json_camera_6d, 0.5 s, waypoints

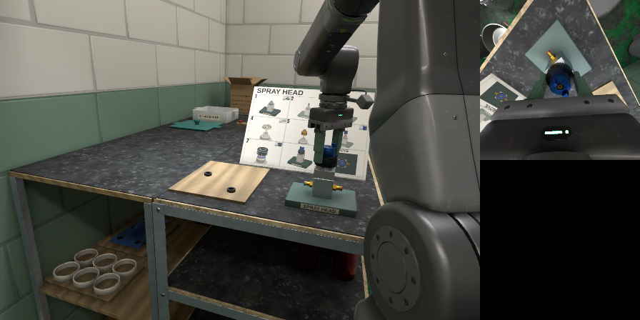R 217 -10 738, -3 95 30, -81 15 -57, 52. Base. Camera 1237, 3 -95 -30
{"arm": {"position": [0.217, -0.010, 0.738], "rotation": [0.586, 0.259, -0.768, -0.810, 0.147, -0.568], "gripper": 0.052}, "base": [0.000, 0.000, 0.000]}

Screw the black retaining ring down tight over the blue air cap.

{"arm": {"position": [0.218, -0.009, 0.738], "rotation": [0.302, 0.291, -0.908, -0.953, 0.058, -0.299], "gripper": 0.065}, "base": [0.000, 0.000, 0.000]}
